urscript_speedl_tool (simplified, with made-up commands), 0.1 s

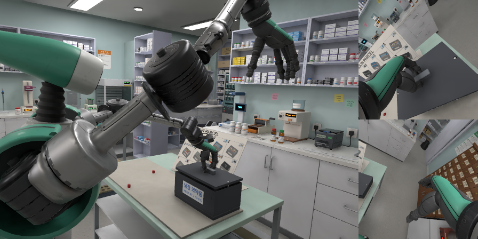R 238 -33 669, 0 100 0, 93 1 38, 96, tips 15 -12 123, 21 106 124, 4 106 125, -13 107 122, -28 104 102. L 138 360 1002, 0 100 4, -79 3 -61, 15, tips 15 -32 124, 23 -62 125, 7 -62 126, -10 -41 59, -21 -40 54. Base. Camera 523, 1 15 99, 100 -4 0

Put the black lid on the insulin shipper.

right: speedl(in_tool([0.000, 0.000, 0.000, 0.00, 0.00, 0.00]), a=5)
right: rq_move(0)
right: set_thumb([0.000, 0.000, 0.000])
right: set_index([0.000, 0.000, 0.000])
right: set_middle([0.000, 0.000, 0.000])
right: set_ring([0.000, 0.000, 0.000])
right: set_little([0.000, 0.000, 0.000])
left: speedl(in_tool([-0.001, 0.004, 0.031, 0.00, 0.00, 0.00]), a=5)
left: rq_move(254)
left: set_thumb([0.000, 0.000, 0.000])
left: set_index([0.000, 0.000, 0.000])
left: set_middle([0.000, 0.000, 0.000])
left: set_ring([0.000, 0.000, 0.000])
left: set_little([0.000, 0.000, 0.000])
set_base([0.000, 0.000, 0.00])
